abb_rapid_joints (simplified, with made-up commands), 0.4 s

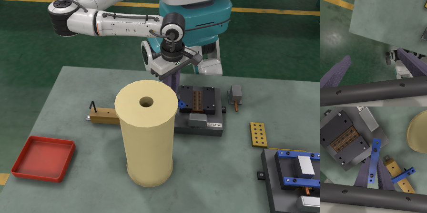R joints 92 59 -90 122 91 -90 42, 381 -237 122, 1 0 -100, 37 -93 0, 19. L joints -20 124 33 103 123 -91 29, 398 362 293, 0 0 -100, 0 -100 0, 128. Torso joints 288. Base. Camera 952 -484 790, -61 22 -76, 34 94 0
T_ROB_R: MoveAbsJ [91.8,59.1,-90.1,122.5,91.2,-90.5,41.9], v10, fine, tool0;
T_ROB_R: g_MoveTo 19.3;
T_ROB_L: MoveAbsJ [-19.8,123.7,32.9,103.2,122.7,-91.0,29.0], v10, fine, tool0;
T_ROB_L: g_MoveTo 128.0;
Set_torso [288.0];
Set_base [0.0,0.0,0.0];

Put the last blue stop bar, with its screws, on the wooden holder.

T_ROB_R: MoveAbsJ [88.0,71.5,-90.1,121.8,88.2,-88.6,68.8], v200, fine, tool0;
T_ROB_R: g_MoveTo 0.0;
T_ROB_L: MoveAbsJ [-19.9,123.7,32.9,103.2,122.7,-91.0,29.0], v10, fine, tool0;
Set_base [0.2,-0.1,0.0];
